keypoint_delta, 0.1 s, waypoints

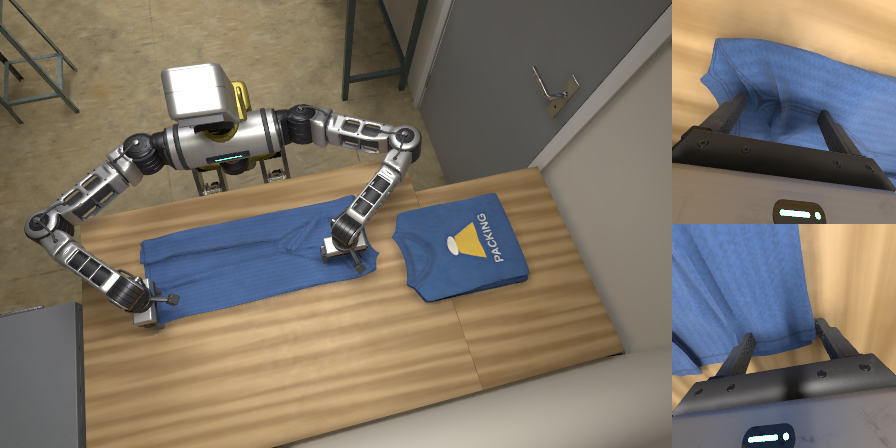R -460 1207 228, 0 100 0, 23 0 -97, 85. L 54 1204 389, 1 100 1, -97 1 -23, 100. Base. Camera 1223, 2 93 38, 100 -3 0

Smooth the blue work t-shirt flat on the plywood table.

R499502499503500496501500504 L504503502495502497513497503 B500500500
